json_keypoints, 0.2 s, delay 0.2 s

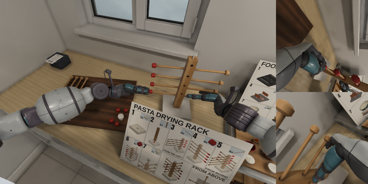R 735 -142 136, 42 83 -38, 69 -56 -46, 119, tips 21 -14 152, 30 130 153, 6 130 155. L 689 129 132, 13 -99 0, -70 -9 71, 0, tips 21 -50 152, 33 -63 155, 9 -63 154. Base. Head 17 48. Camera 189 23 686, 64 19 -74, 29 -96 0
{"right": {"points": [685.0, -240.8, 181.8, 686.7, -102.8, 167.8, 782.8, -180.5, 104.2], "thumb": [21.3, -13.7, 151.8], "index": [29.7, 129.8, 153.4], "middle": [5.8, 130.2, 154.5]}, "left": {"points": [673.5, 247.6, 132.6, 682.1, 127.7, 139.2, 696.0, 129.5, 125.1], "thumb": [21.1, -50.0, 152.3], "index": [33.2, -63.2, 154.7], "middle": [9.2, -63.4, 154.1]}, "base": [0.0, 0.0, 0.000], "head": [0.291, 0.835]}

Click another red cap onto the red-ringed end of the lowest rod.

{"right": {"points": [684.4, -235.7, 181.7, 686.3, -97.9, 167.6, 782.1, -175.2, 104.3], "thumb": [21.2, -13.7, 152.1], "index": [29.5, 129.9, 153.5], "middle": [5.9, 129.6, 154.6]}, "left": {"points": [675.4, 237.9, 132.5, 682.9, 117.9, 139.1, 696.9, 119.7, 124.9], "thumb": [21.2, -51.6, 151.9], "index": [32.9, -62.1, 154.3], "middle": [8.9, -62.8, 153.3]}, "base": [0.0, -0.1, 0.000]}
